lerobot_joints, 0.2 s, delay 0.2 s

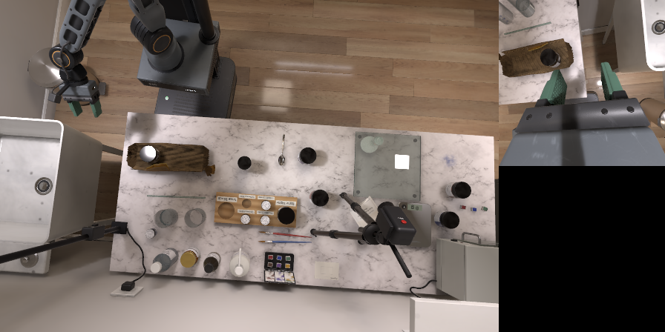R joints 39 -15 137 -124 -37 -86, 394 -148 253, 71 8 -70, 11 -99 1, 58. Torso joints 415. Base. Camera 578 450 1175, -10 -2 -100, -16 99 0
{"j1.pos": 38.9, "j2.pos": -15.3, "j3.pos": 136.9, "j4.pos": -123.5, "j5.pos": -37.1, "j6.pos": -85.9, "grip.pos": 62, "t1.pos": 414.9, "forward.pos": 0.0, "left.pos": 0.0, "turn_left.pos": 0.0}

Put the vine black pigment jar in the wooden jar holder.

{"j1.pos": 36.3, "j2.pos": -14.0, "j3.pos": 137.3, "j4.pos": -121.7, "j5.pos": -36.7, "j6.pos": -88.6, "grip.pos": 94, "t1.pos": 415.1, "forward.pos": 0.1, "left.pos": 0.0, "turn_left.pos": 0.0}
